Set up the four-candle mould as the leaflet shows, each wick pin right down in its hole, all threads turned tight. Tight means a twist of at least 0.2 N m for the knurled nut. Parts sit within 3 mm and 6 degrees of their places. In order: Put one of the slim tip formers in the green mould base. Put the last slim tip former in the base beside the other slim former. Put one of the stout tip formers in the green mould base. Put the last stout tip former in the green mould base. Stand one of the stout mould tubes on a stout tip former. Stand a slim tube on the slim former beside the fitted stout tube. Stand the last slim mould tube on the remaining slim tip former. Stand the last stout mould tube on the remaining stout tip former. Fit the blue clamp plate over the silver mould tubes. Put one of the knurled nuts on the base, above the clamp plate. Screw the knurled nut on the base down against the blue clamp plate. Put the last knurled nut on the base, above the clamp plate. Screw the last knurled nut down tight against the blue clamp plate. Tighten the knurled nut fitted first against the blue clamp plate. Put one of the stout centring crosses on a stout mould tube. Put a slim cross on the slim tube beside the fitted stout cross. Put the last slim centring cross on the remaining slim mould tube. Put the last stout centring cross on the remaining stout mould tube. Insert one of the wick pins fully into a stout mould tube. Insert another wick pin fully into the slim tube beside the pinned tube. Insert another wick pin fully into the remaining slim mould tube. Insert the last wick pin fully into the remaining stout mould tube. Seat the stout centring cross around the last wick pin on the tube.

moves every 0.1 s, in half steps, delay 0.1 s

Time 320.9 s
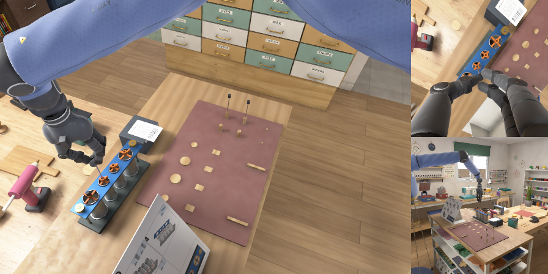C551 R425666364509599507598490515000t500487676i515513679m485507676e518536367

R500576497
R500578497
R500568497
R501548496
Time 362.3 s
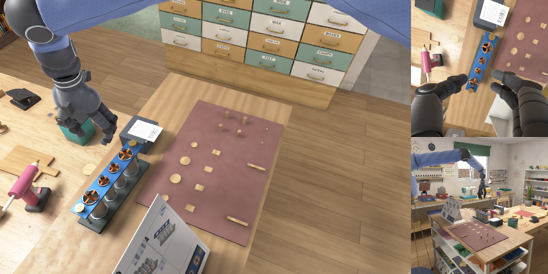C551 R427650376500600500599500485050t500463677i515535678m485536678e532531382

done
